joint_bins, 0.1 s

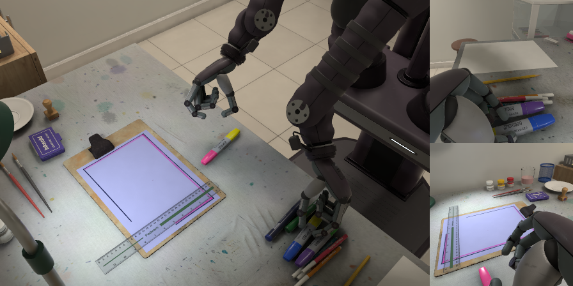R joints -4 9 -5 134 30 -17 5, 543 -216 840, 36 50 -79, 82 -58 0, 20, tips 15 16 122, 15 68 123, 7 35 79, -9 32 70, -22 32 62. L joints -53 50 -36 108 124 -52 -1, 556 109 766, 56 9 -82, 16 -99 0, 6, tips 15 -26 139, 15 -59 140, 7 -35 80, -9 -32 70, -22 -32 62. Torso joints 393. Camera 1009 310 1523, -45 -50 -74, -75 66 0

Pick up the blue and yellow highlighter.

128 128 128 128 128 128 128 44 128 128 128 128 128 128 128 128 128 128 128 128 128 128 128 128 128 128 129 128 129 129 23 128 129 128 128 126 128 128 128 128 128 128 128 128 128 128 128
